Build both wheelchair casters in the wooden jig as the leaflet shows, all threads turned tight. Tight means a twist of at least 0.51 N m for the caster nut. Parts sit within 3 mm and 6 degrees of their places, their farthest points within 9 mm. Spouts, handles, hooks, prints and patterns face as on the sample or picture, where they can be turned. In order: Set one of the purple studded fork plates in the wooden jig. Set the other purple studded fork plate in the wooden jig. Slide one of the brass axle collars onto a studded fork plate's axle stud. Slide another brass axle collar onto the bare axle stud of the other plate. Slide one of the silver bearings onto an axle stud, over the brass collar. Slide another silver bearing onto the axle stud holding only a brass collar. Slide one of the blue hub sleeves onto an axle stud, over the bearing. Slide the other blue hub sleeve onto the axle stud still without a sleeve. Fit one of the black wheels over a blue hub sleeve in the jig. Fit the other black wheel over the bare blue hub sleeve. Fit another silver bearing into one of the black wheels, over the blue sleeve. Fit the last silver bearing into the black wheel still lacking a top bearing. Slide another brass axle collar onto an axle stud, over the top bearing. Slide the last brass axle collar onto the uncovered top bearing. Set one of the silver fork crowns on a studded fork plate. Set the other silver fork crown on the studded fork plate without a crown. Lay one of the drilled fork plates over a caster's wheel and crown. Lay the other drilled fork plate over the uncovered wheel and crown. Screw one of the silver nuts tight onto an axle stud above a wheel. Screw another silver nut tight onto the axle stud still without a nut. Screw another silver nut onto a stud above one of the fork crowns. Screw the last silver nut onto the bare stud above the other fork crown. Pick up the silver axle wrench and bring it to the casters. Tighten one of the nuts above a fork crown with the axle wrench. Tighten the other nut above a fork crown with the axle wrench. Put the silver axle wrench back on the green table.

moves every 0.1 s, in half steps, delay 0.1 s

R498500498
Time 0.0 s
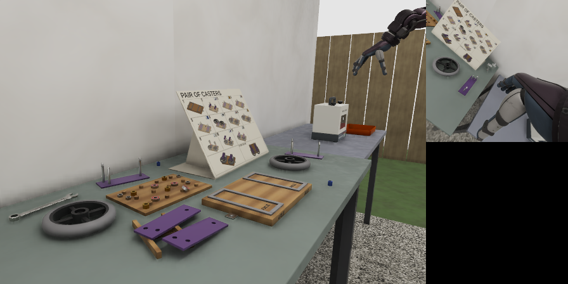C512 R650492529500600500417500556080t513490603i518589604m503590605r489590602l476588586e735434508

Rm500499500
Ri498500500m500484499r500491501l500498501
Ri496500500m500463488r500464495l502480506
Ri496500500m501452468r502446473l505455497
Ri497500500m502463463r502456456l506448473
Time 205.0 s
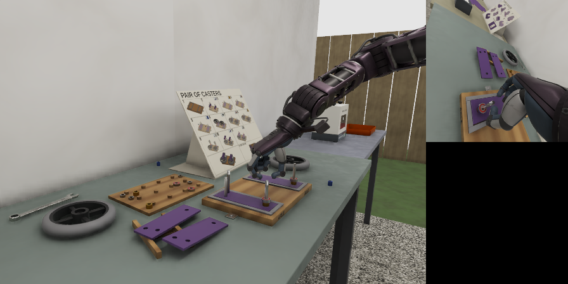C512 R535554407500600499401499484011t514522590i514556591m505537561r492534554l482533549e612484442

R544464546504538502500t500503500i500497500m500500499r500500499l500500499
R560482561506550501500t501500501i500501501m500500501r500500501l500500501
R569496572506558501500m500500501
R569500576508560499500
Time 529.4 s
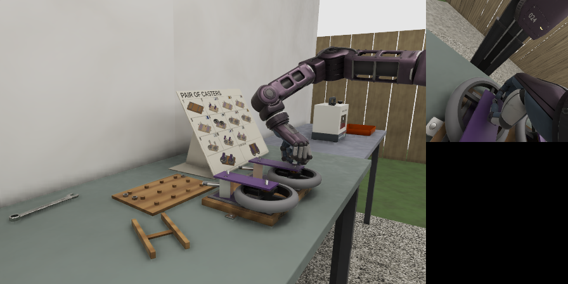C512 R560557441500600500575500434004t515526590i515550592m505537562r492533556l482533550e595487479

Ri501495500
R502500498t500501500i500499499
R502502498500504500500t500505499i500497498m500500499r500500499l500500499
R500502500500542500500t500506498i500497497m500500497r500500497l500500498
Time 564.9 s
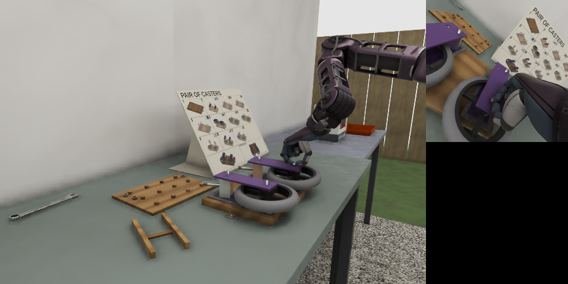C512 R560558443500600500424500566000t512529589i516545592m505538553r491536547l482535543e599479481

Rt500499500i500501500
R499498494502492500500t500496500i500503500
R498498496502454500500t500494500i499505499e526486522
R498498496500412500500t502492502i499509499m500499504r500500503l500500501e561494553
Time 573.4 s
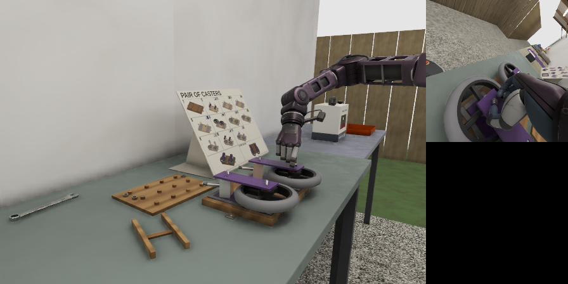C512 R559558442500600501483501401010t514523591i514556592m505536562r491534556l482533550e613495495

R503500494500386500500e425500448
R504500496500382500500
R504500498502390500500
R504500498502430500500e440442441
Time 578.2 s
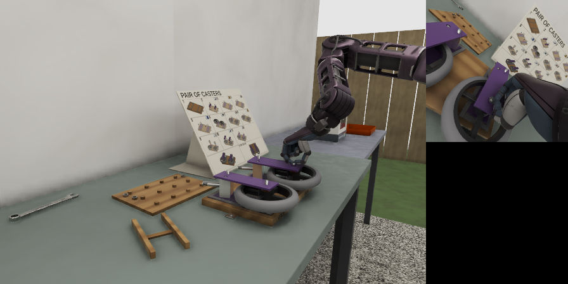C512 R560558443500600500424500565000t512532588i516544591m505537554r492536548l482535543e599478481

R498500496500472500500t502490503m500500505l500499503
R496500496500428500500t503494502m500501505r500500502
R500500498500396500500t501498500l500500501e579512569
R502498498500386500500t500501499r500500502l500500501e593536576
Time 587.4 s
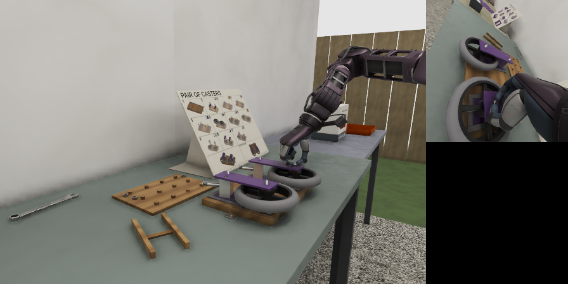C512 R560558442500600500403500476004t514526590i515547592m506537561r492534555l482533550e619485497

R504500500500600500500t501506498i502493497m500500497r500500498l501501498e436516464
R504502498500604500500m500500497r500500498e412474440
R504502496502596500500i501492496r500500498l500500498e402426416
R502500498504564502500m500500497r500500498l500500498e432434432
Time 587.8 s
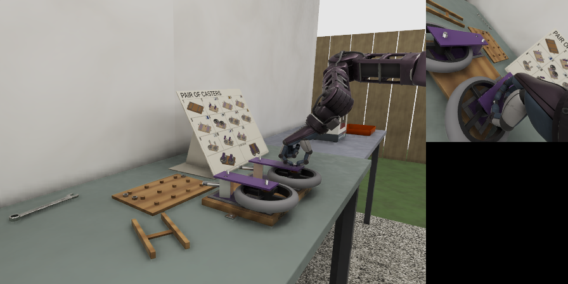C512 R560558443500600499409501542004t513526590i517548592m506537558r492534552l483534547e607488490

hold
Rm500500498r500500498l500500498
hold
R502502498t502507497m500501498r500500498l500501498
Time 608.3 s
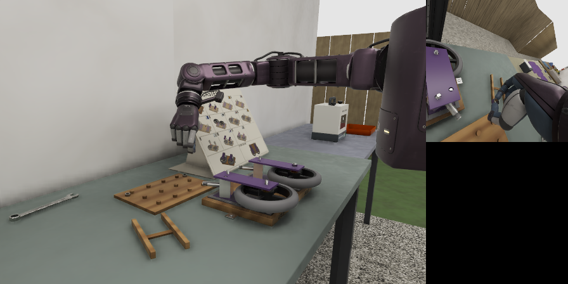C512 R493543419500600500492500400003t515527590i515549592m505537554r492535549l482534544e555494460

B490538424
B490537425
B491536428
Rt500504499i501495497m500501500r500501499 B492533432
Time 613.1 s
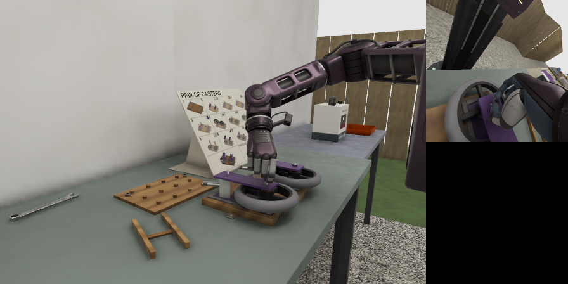C512 R534556406500600501491501400003t514527591i516548592m505538553r491536547l482535543e592488433

R500498500500600502500
R500500500500590502500e556474503
R498500500500578502500e540480500
R498500500498566500500t502507497e524478498
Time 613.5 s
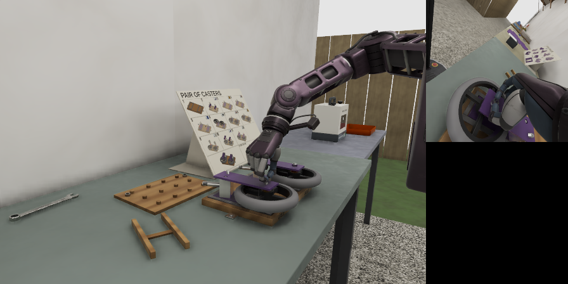C512 R535556407500600501430501428003t514527591i516548591m505538553r491536547l482535543e606483435

R498500498498554500500e514474497
R500500498500548500500e510480497
R500500496500546500500e514500501
R500500498500546500500e525532506
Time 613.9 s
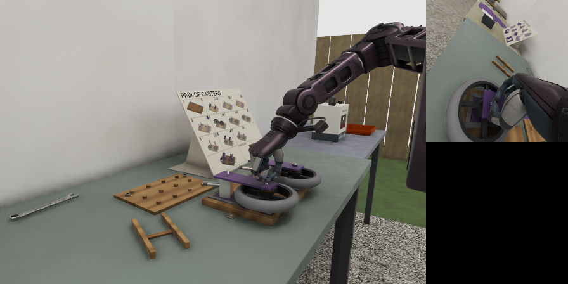C512 R535556406500600500407500463003t515527591i516548591m505538553r491536547l482535543e610478434

R500500500500548500500
R500500502500552500500
R500500502500562500500
R500500500500572500500
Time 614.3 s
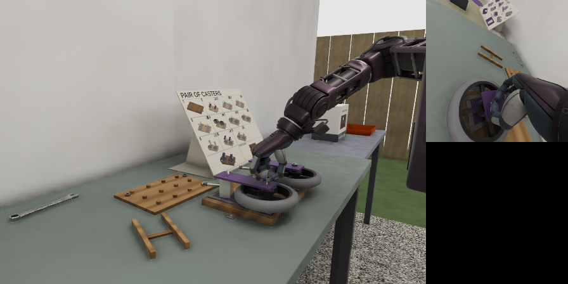C512 R535556407501600500400501494003t515527591i516548591m505538553r491536547l482535543e613485435

R500500500502582500500
R500500498502594500500e446526501
R500500498500602500500e413492494
R497502494500604500500e371430477
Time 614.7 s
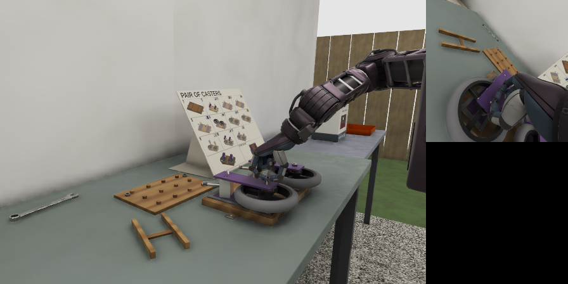C512 R535556407501600500415501552003t515527591i516548591m505538553r491536547l482535543e609493436

R500500498502582500500e381406467
R502500502504546500500e429434472
hold
hold
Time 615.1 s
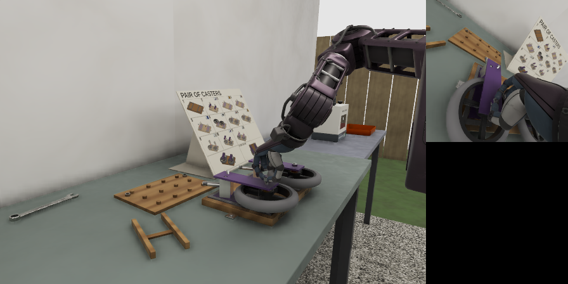C512 R535556407499600500448500586003t515527591i516548591m505538553r491536547l482535543e588480431

hold
R498498498t501505498i500495497
Rt500502499i500498499e493486495
Rt500499500i500501500
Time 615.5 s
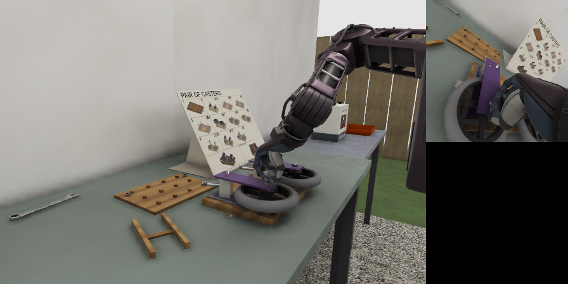C512 R535556407500600500448500585003t515527591i516548591m505538553r491536547l482535543e588480431

R500498496500492500500t500497500i501503500
R500498498500454500500t500495500i500505500
R498500498500412498500
R498500498500390500500t500498500i499504500m500499503r500499502l500499502e609520526
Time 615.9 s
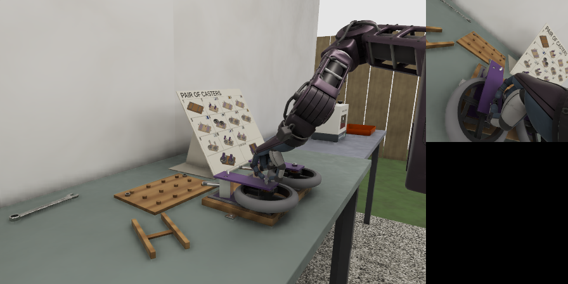C512 R535556407500600500431500573009t515523591i516552591m505538553r491536547l482535543e590478431

R498498498500390500500i499503500m500500505r500498503e608536522
R498498500500402502500i499502500m500500505r500498506l501498505e579524511
R496500496498412502500i499501500m500500505r500500504l500500503e549508504
R496498496498426500500m500500504r500500502l500500503e520496500
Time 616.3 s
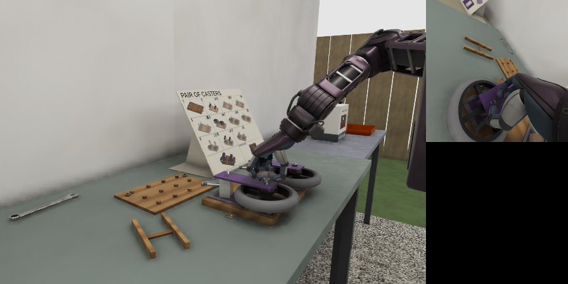C512 R535557407501600500400501500011t515523591i515555591m505537558r491534552l482533547e611481435

R496498498500438500500m500499504r500500502l500500501e502486498
R498498498500446502500l500500501e492486497
R498500498500450502500e496504500
R498500498500450500500r500500502l501500501
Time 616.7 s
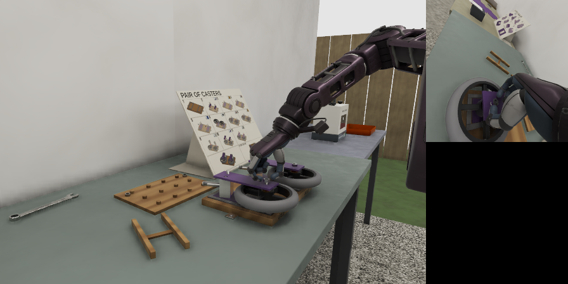C512 R534556407500600500406500465011t515523591i515556591m505536562r491534554l481534548e610480434

R500500496500446500500
R499500494500438500500
R501500494500428500500
R499500494500412500500l500499501
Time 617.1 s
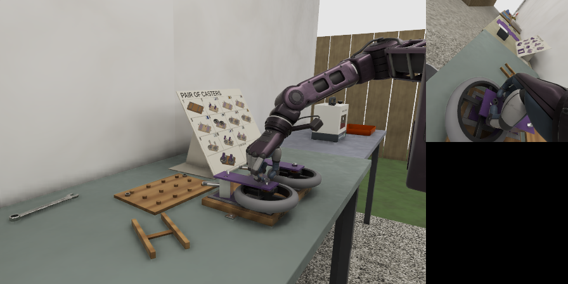C512 R534556407501600500428501431011t515523591i515556591m505536562r491534555l482534549e610486435

R499500494500396500500e437536496
R499500494500388500500e419516491
R502500496500386500500
R502500496500384500500
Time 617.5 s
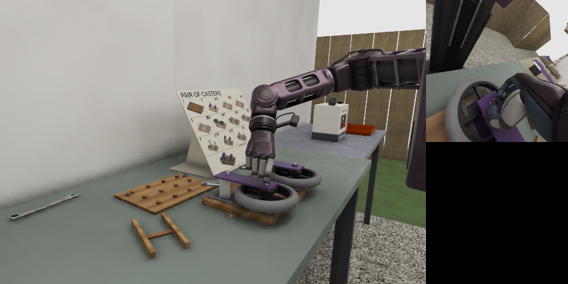C512 R534556406500600500493500400011t515523591i515556591m505536562r491534555l482533550e598494435

R502500496500392500500
R502500498502430500500e421422465
R502498500504472500500
hold
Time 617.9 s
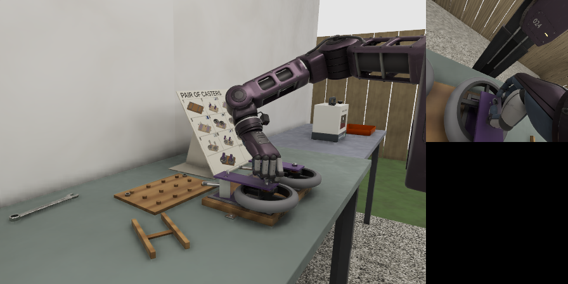C512 R534557406500600500551500414011t515523591i515556591m505536562r491534555l482533550e580486429

hold
hold
hold
R498496496t500505500i500495500
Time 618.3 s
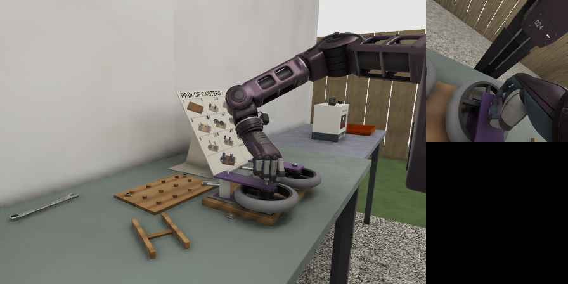C512 R535557406500600500552500415011t515523591i515556591m505536562r491534555l482533550e579485428

R497496494
hold
R500500496i501495500
Rt500497500i501495500
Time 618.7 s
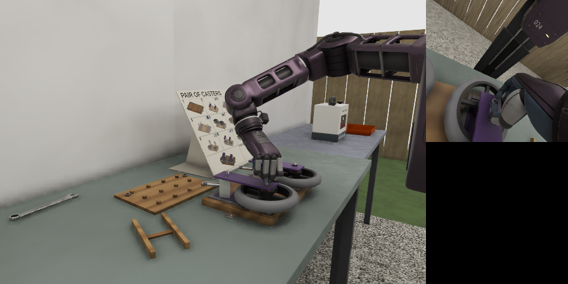C512 R535556406500600500552500415004t515527591i515550592m505536562r491534555l482533550e579485428

Ri501495500
Rt500499500i500499500
R500500498500508500500t500503499i500498499m500500499r500500499
R498500500500546500500t500505498i500497498m500500498r500500498l501500498e531496513
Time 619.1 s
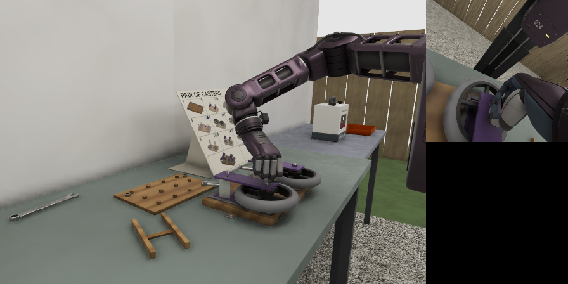C512 R535556405500600500551500414004t515525591i516547592m505536562r491534555l482533550e579485428

R498500500500588500500m500500497
R498500500500612500500t500505499i501495498m500500497r500500498e593516534
R498500502500616500500t501505498i501494497m500500497r500500498l500500498
R498500502500614500500t501506498m500500497r500500498
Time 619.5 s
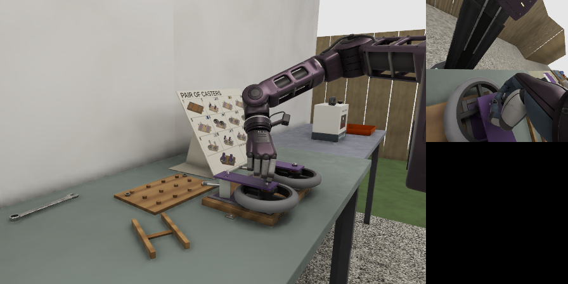C512 R534556406500600501493501400003t514526590i515548592m506536559r491534553l482533548e590485432

R500500502500612502500t501506498i501492496r500500498l501500498e581484511
R500500500498598502500t501507498m500500497r500500498l501501498e563480504
R500500500498584502500e542476500
R500500500500568500500m500500498r500500498l500500498e520468496
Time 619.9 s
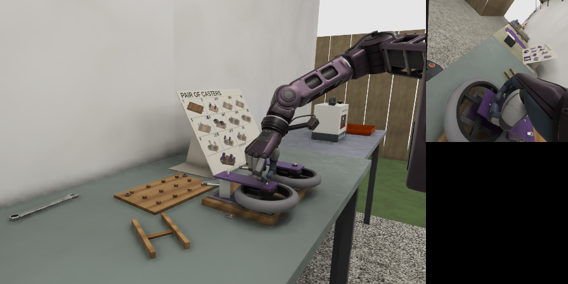C512 R534556407500600500428500431003t515527590i515548592m506536556r492534551l483533546e606483435

R500502498500558500500e503468494
R502502498500552500500m500501498r500501498l500500498e506480495
R502502496498548500500e520516504
R502502496498550500500e531550509
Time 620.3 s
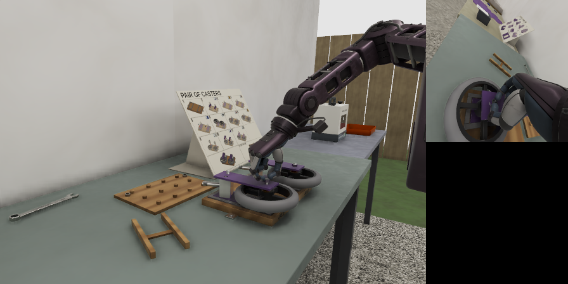C512 R534556407500600500406500465003t515527590i515548592m506537554r492534549l482533544e608477434

R502502498500556500500
R500502500502568500500i502492495r500501499l500501500
R500502500502578500500
R500502500500592500500e470538503
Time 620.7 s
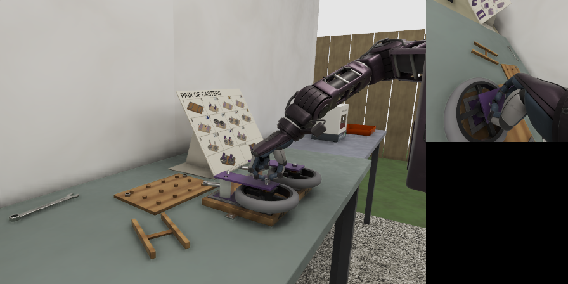C512 R534556407500600500400501507003t515527590i515548592m506537553r492535548l482534543e613487435

R502502500500604500500e436518498
R500502498500608500500e405490490
R499502494500604498500e371430471
R500500498502574498500e393418467
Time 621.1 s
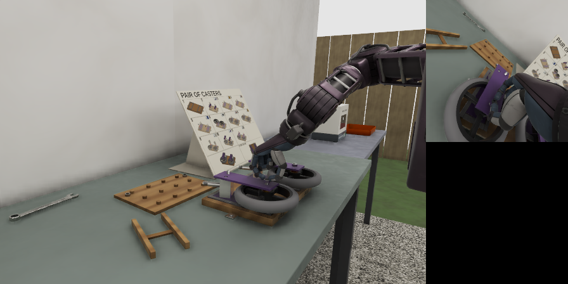C512 R535556407499600498430501571003t515527590i516548592m506537553r492536548l482534543e602490435

R500500500
R500500500504508500500
hold
hold
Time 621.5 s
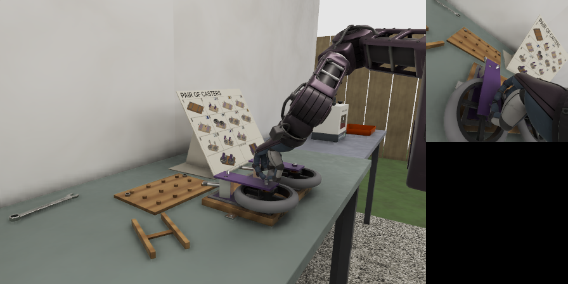C512 R535556407499600500448500586003t514526591i516547592m506537553r492536548l482534543e588480431

R500500498500500498500t501504498i500496497e496490496
Rt500501500i500499500e493484495
Rt500498500i500502500
R500498498500492500500t500496500i500504500
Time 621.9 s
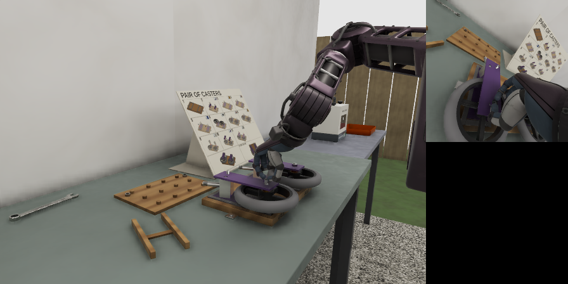C512 R535556407500600500448500586003t514526591i516547592m506537553r492536548l482534543e587479430

R498500498500454500500t500493501i500509500m500500501r500500501l500500501
R498500498500414500500t500498500i499507500m500499505r500499504l500500503
R498500498500392500500m500498506r500499503l500499502e607520525
R498498496500388500500i499502500m500499506r500498503l501499505e608536522
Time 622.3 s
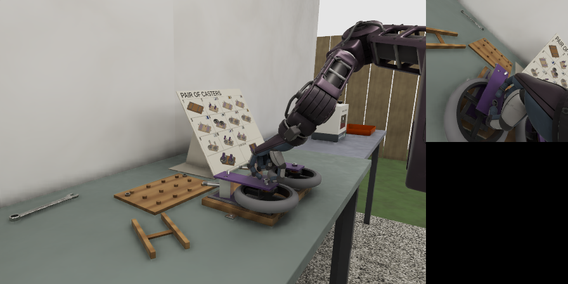C512 R535556407501600499419501558011t514522591i516555592m506537556r492535550l482534545e595478432

R498498498500400502500i499501500m500500505r500498503e579528511
R496500496500414502500e545510504
R496500496500426502500r500500502e520496500
R498498496500438502500l500500501e504488498
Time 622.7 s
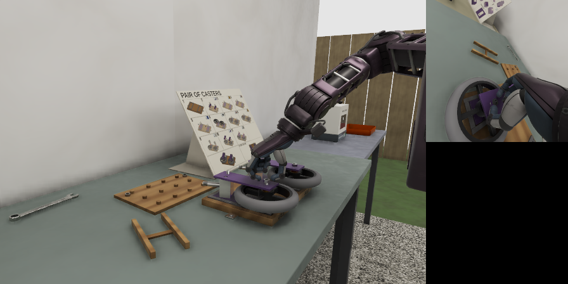C512 R534556407501600500400501495011t514523591i515556592m506536561r492533553l482533549e610482435

R498498498500446502500r500500501e498490498
R498500498500450500500r500500501e500508502
R498500498500450500500
R500500496500446500500r500501501
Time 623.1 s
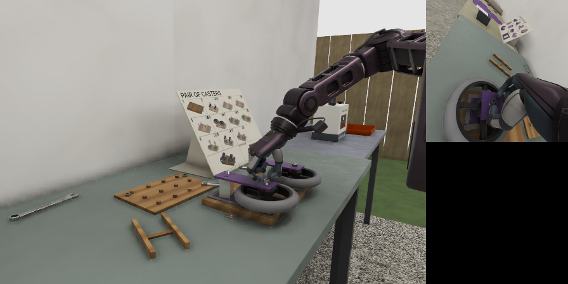C512 R534556407500600500409500458011t514523591i515556592m506536562r492533555l482533550e610481435

R499500494500438500500
R499500494500428500500
R499500494500412500500
R499500494500398500500e437532496
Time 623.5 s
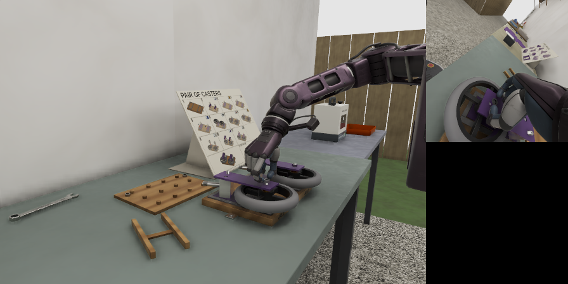C512 R534556406500600500445500416011t514523591i515556592m506536562r492534555l482533550e606492435

R499500492500388500500e417514489
R501500492500384500500
R501500494500382500500
R504500496500392500500
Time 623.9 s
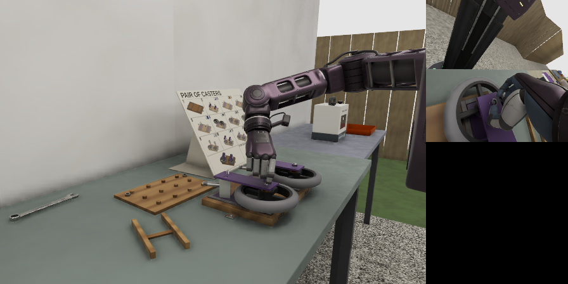C512 R534557405500600499513499401011t514523591i515556592m506536562r492534555l482533550e593495434

R502498498502430500500e425424467
hold
hold
hold
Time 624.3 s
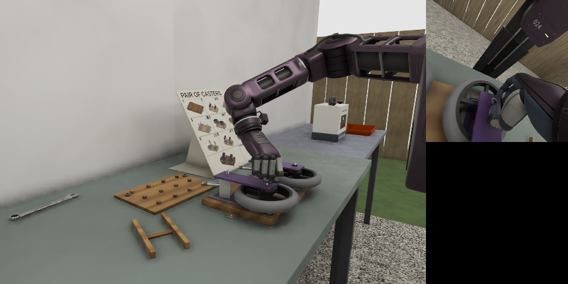C512 R534556405500600500552500414011t514523591i515556592m506536562r492534555l482533550e579485428

hold
hold
R502500496t500505500i500495500
R504500496
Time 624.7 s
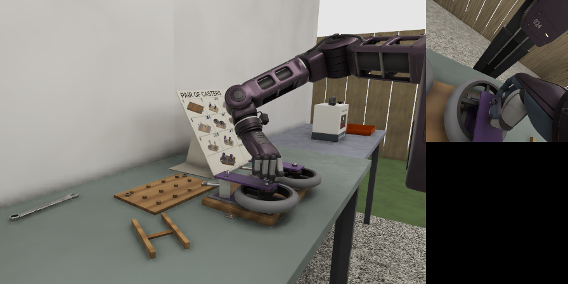C512 R534556405500600500551500414011t514523591i515556592m506536562r492534555l482533550e579485428

Ri500495500
Rt500498500i501495500
R500500496i501495500
Ri501495500
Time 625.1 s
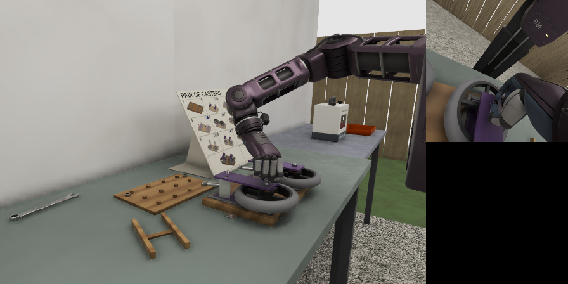C512 R535556405500600500551500414005t514525591i515550592m506536562r492534555l482533550e579485428

Ri500495500
R500500498502506500500t500501499i500499499
R498500500502544500500t500504499i500497498r500500499e529492511
R498500500500588500500t501507497i501495496m500500498r500500497l500500498
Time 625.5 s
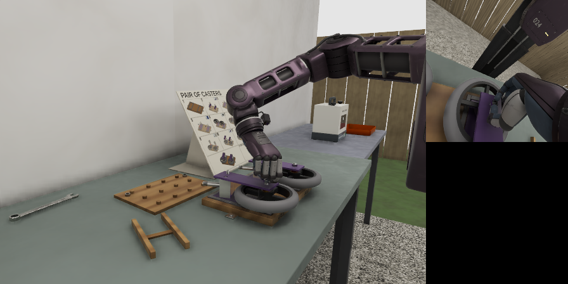C512 R535557405500600501541500409004t514525590i515547592m506536562r492534555l482533550e581485429

R498500500500612502500i501494496m500500497e589512532
R498500502500616502500t501507497i501492496
R500500502500614500500m500500497r500500498l501500498
R500500502500610500500t501506498m500500497r500500498e575478509
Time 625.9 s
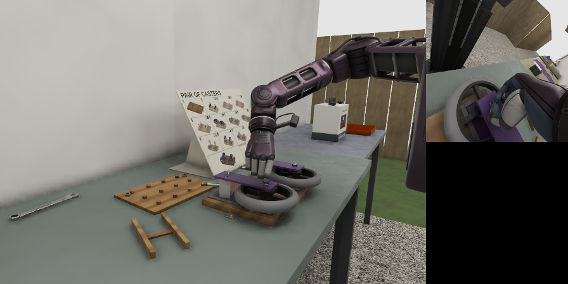C512 R534557406500600501473501404003t514526590i515547592m506536559r492534553l482533548e595486433

R500500500500596500500r500500498l501500498e559482505
R500500500500582502500m500500497r500500498l500500498e540480500
R500500500498568502500e526474498
R502500498498558502500m500500498r500500498l500500498e512470495
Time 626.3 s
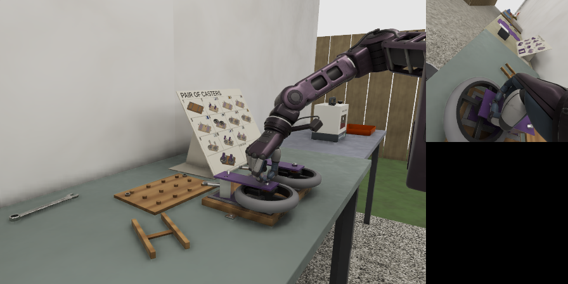C512 R534557406501600501420501440003t515526590i515547592m506536556r492534550l483533545e607481435

R502500496500550500500e508486497
R501502494500548500500t500506498m500501498r499501498e525524506
R502502496500552500500
R502502498500556500500
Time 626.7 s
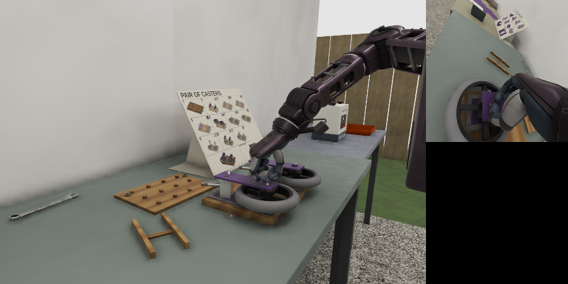C512 R534557406500600500404500473003t514526590i515547592m506537553r492534548l482533544e610480434

R502502500500566500500
R502502500500578500500i502492495r500501499l500501499
R502502500502592500500
R502502498502604500500e438528500
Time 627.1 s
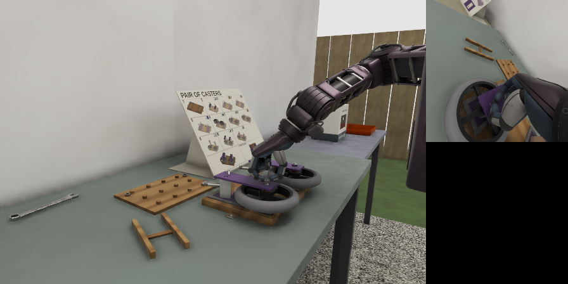C512 R535557407501600500402501522003t514526590i515547592m506537553r491535547l482534543e613490436

R502500496500604502500e411494492
R499502494500598500500e375428475
R500500496502574500500e384404464
R502500498504540498500
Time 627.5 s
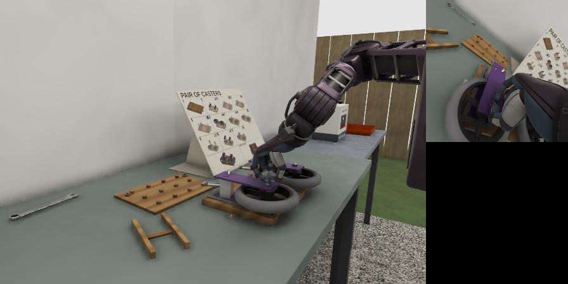C512 R535557407499600499439501579003t513526590i516547592m506537553r492535547l482534543e596488434

hold
R502500500
hold
R500500498t501504498i500494496r500501500l500501500e494494497
